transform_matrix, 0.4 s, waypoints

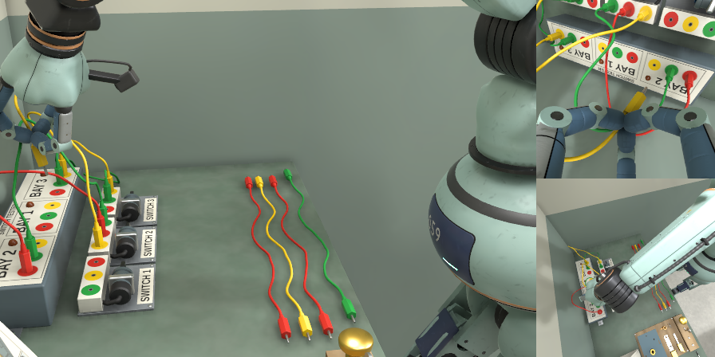R 634 15 209, 34 -33 -88, 37 91 -20, 0, tips 0 -9 132, 6 3 131, -7 5 133. Base. Camera 455 749 483, -14 -90 -42, -99 15 0
matrix: -0.867 0.366 0.338 0.634 0.254 0.908 -0.334 0.015 -0.429 -0.203 -0.880 0.209; gripper: 0.000; thumb: 0.000 -0.009 0.132; index: 0.006 0.003 0.131; middle: -0.007 0.005 0.133
base: 0.000 0.000 0.000

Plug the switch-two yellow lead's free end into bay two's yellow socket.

matrix: -0.797 0.441 0.412 0.646 0.275 0.873 -0.402 0.006 -0.537 -0.207 -0.818 0.133; thumb: 0.000 -0.003 0.128; index: -0.001 -0.001 0.125; middle: 0.002 -0.002 0.125
base: 0.000 0.000 -0.001
